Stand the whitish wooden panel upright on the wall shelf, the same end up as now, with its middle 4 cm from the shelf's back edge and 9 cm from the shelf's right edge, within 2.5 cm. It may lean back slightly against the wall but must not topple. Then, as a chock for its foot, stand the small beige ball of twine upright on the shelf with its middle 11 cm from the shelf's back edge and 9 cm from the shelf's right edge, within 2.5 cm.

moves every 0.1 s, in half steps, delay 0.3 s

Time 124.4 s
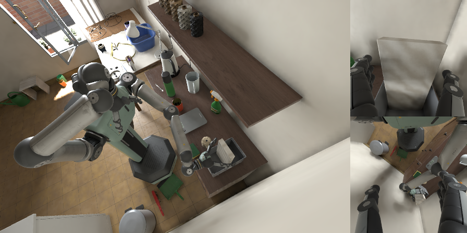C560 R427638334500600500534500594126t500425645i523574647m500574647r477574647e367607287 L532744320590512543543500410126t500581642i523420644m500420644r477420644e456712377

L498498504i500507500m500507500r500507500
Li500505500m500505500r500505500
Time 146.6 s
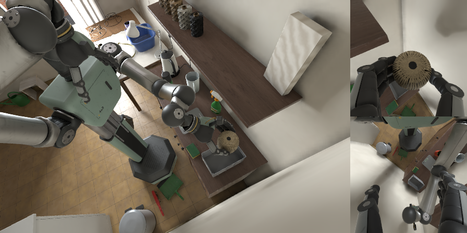C560 R427584334500600500534500594126t500425645i523574647m500574647r477574647e367552287 L525641301575564485480500402067t500548645i523467646m500463647r477466646e458644374

L547428564498486499500e516418532
L553440576498486499500e517424539
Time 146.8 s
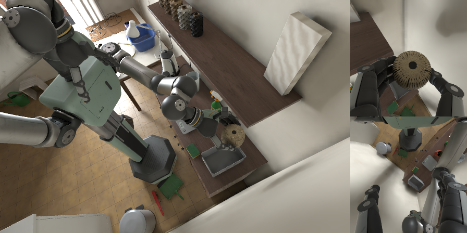C560 R427584334500600501534500594126t500425645i523574647m500574647r477574647e367552287 L528630304576564487483500401067t500548645i523467646m500463647r477466646e459632374

L555458584500486500500e518442542
L558470587500484500500
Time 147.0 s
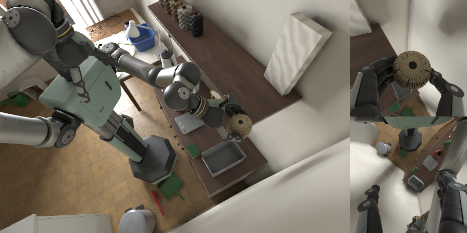C560 R427584334500600501534500594126t500425645i523574647m500574647r477574647e367552287 L533621309576564491488500401067t500548645i523467646m500463647r477466646e460623377

L560486588500484500500
L558498587501486498500
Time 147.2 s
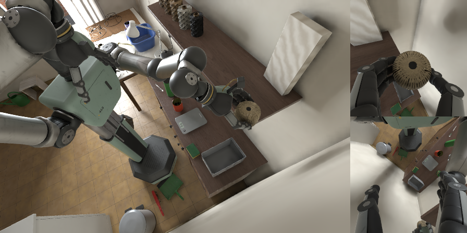C560 R427584334500600500533500594126t500425645i523574647m500574647r477574647e367552287 L540616317576564495494500400067t500548645i523467646m500463647r477466646e462616381

L555518586501486498500
L549534579498488499500e526512543
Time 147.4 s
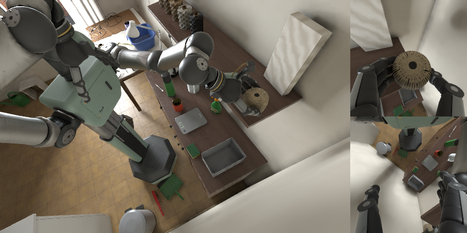C560 R427584334500600500533500594126t500425645i523574647m500574647r477574647e367552287 L547613327576565500500500400067t500548645i523467646m500463647r477466646e464614386

L533546557500490500500
L518550537
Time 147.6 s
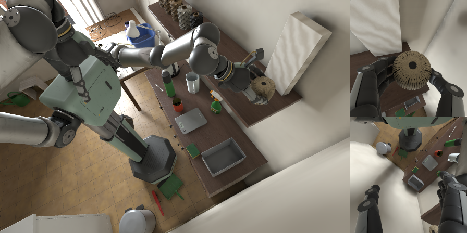C560 R427584334500600501533500594126t500425645i523574647m500574647r477574647e367552287 L554614336577564504505500400067t500548645i523467646m500463647r477466646e467615391

L504544515500498500500
L498532504
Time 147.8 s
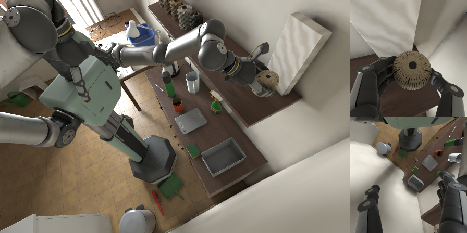C560 R427584334500600500534500594126t500425645i523574647m500574647r477574647e367552287 L560619344576564507510500400067t500548645i523467646m500463647r477466646e469617395

L494522499
L493520501
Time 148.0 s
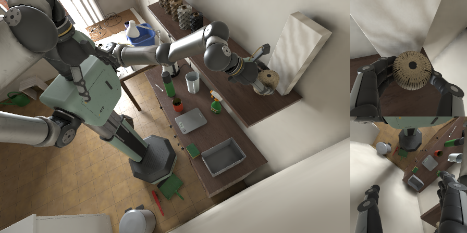C560 R427584335500600500534500594126t500425645i523574647m500574647r477574647e367552287 L562625347576564509511500401067t500548645i523467646m500463647r477466646e471621397

L494512504
hold
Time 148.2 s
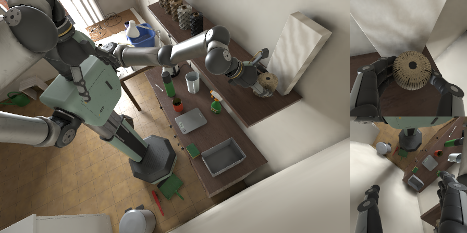C560 R427584334499600500533500594126t500425645i523574647m500574647r477574647e367552287 L562628347576564509512500401067t500548645i523467646m500463647r477466646e471623397

hold
hold
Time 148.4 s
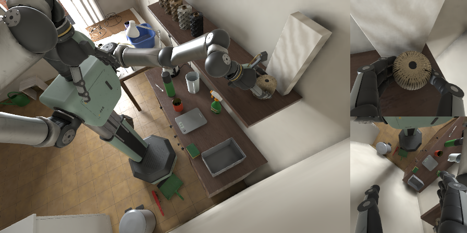C560 R427584334500600500533500594126t500425645i523574647m500574647r477574647e367552287 L561629347576564509511500401068t500549645i523467646m500463647r477466646e471624398

L497504501t500489500i500504500m500508499r500505500
L497502501t500496500i500501500m500503500r500502500
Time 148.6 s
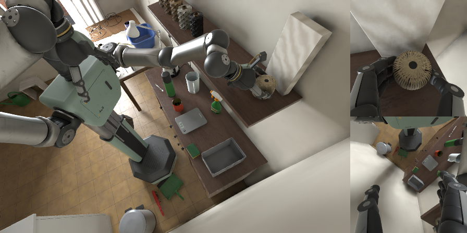C560 R427584334500600500534500594126t500425645i523574647m500574647r477574647e367552287 L561629347576564509512500401068t500549645i523467646m500464647r477466646e471624398

Lt500501500i500499500m500499500r500499500
L496502503
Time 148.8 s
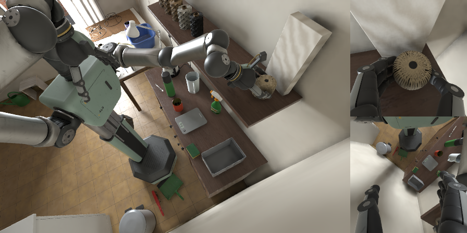C560 R427584334500600500534500594126t500425645i523574647m500574647r477574647e367552287 L561629347576564509512500401068t500549645i523467646m500463647r477466646e471624398

Lt500501500i500499500m500499500r500499500
Lt500501500i500499500m500499500r500499500
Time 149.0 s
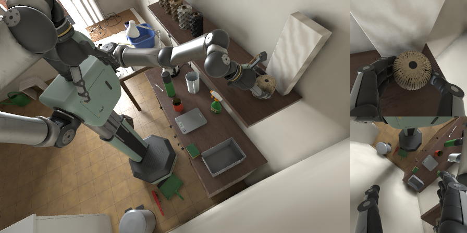C560 R427584334500600500533500594126t500425645i523574647m500574647r477574647e367552287 L561629347576564509512500401070t500550645i523467646m500462647r477465646e471624398

Lt500503500i500497500m500497500r500497500
Lt500507500i500491500m500491500r500491500
Lt500509500i500484500m500487500r500485500
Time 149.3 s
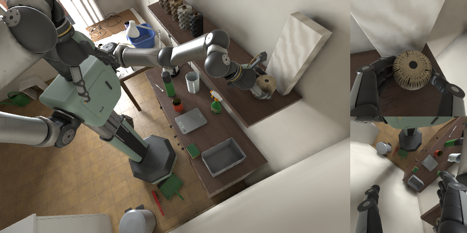C560 R427584334500600500534500594126t500425645i523574647m500574647r477574647e367552287 L561630347576564509511500401071t500551645i523466646m500462647r477465646e471624398

L493496501501500498500t500510500i500481500m500485500r500482500
L480494500501500494500t500510500i500483500m500487500r500484500
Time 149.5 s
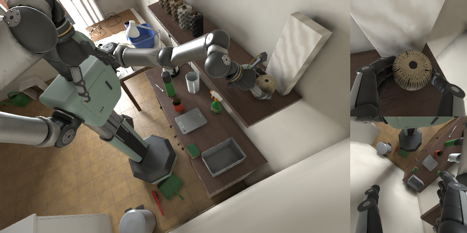C560 R427584334500600500534500594126t500425645i523574647m500574647r477574647e367552287 L562630347576564509511500401074t500552645i523465646m500461647r477464646e471624398

L464492496502500487500t500506500e502546490
L452488495501500483500t500502500e493570481
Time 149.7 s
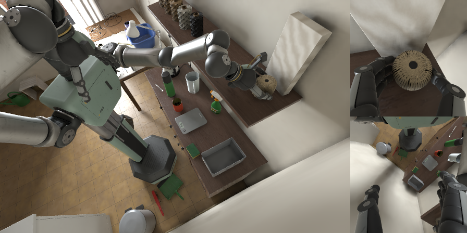C560 R427584334500600500534500594126t500425645i523574647m500574647r477574647e367552287 L562630347576564509512500401087t500557645i523456647m500453647r477455647e471624398

L441486494503500479500t500499500e486588473
L427482494504500473500t500498500e482600476
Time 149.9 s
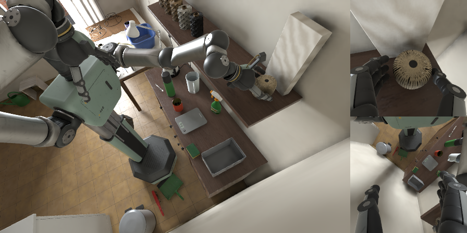C560 R427584334500600500533500594126t500425645i523574647m500574647r477574647e367552287 L559629347578562509511500401100t500562645i523445647m500445647r477445647e471629397

L415478493504498469500t500498500e480598495
L415478493504498469500t500498500e488574512
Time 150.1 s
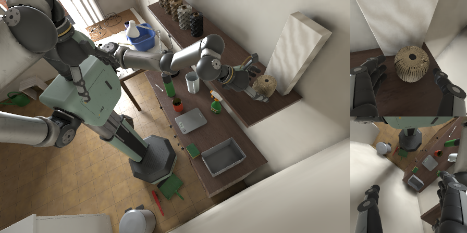C560 R427584334499600500534500594126t500425645i523574647m500574647r477574647e367552287 L554627346582556509511500401103t500563645i523443647m500443647r477442647e470639393

L425480495505500471500e500548529
L443484495504500478500e508524535
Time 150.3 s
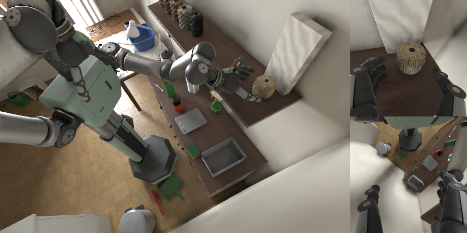C560 R427584334499600501533500594126t500425645i523574647m500574647r477574647e367552287 L547625345588547510511499401102t500562645i523442646m500442647r477442647e467651392

L461490497502500486500e512508530
L481496498501500494500e507500519
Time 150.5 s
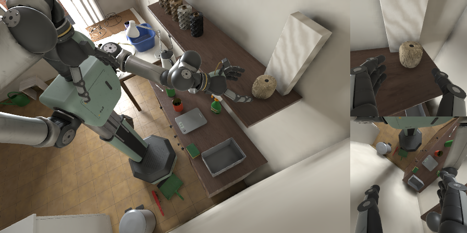C560 R427584334500600501533500594126t500425645i523574647m500574647r477574647e367552287 L538623344593536511512499401101t500561645i523442646m500442647r477442647e466657394

hold
hold
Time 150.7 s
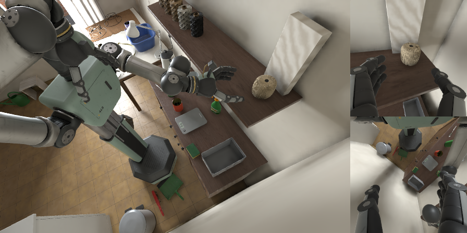C560 R427584334500600500533500594126t500425645i523574647m500574647r477574647e367552287 L532621344595529511512500401100t500560645i523442646m500442647r477442647e467658397

hold
hold
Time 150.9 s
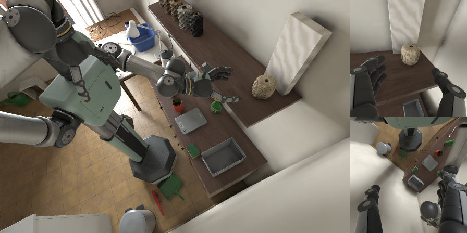C560 R427584335500600500534500594126t500425645i523574647m500574647r477574647e367552287 L531621344595528511512500401100t500560645i523442646m500442647r477442647e468658398

hold
L496498505
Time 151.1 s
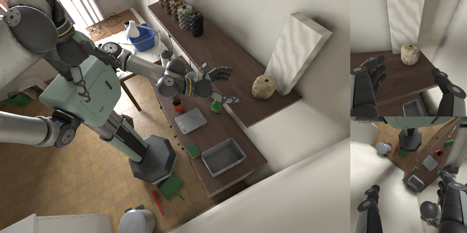C560 R427584334499600500534500594126t500425645i523574647m500574647r477574647e367552287 L532621343595528511512500401100t500560645i523442646m500442647r477442647e468658398

L496498505
hold
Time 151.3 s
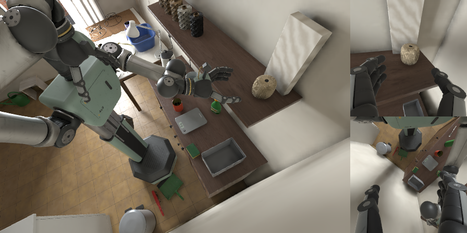C560 R427584334500600500534500594126t500425645i523574647m500574647r477574647e367552287 L531621343595528511511500401100t500560645i523442646m500442647r477442647e468658398

L496498503
hold
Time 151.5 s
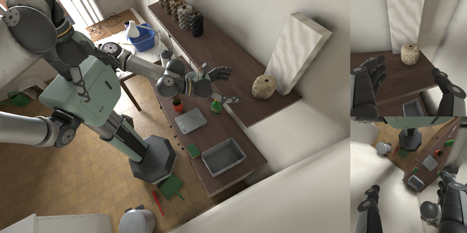C560 R427584334500600500534500594126t500425645i523574647m500574647r477574647e367552287 L531621344595528511511500401100t500560645i523442646m500442647r477442647e467659398

hold
hold
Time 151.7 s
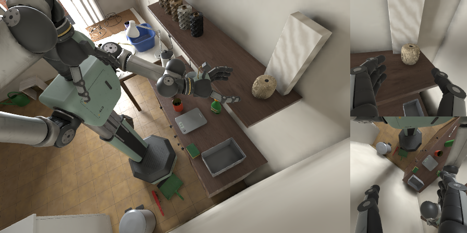C560 R427584334500600500534500594126t500425645i523574647m500574647r477574647e367552287 L531621344595528511511500401100t500560645i523442646m500442647r477442647e467659398

hold
hold
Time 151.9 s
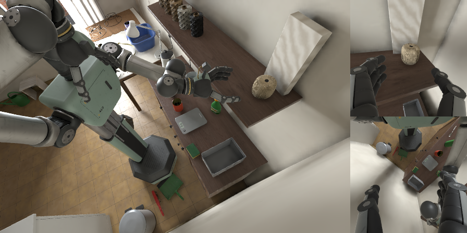C560 R427584334500600500534500594126t500425645i523574647m500574647r477574647e367552287 L531621344595528511511500401100t500560645i523442646m500442647r477442647e467659398

hold
hold
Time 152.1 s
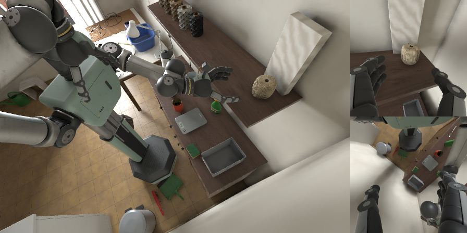C560 R427584334500600500534500594126t500425645i523574647m500574647r477574647e367552287 L531621344595528511511500401100t500560645i523442646m500442647r477442647e467659398

hold
hold
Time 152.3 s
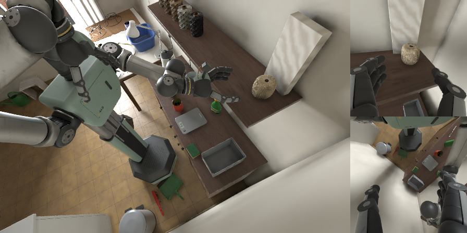C560 R427584334500600500534500594126t500425645i523574647m500574647r477574647e367552287 L531621344595528511511500401100t500560645i523442646m500442647r477442647e467659398

done
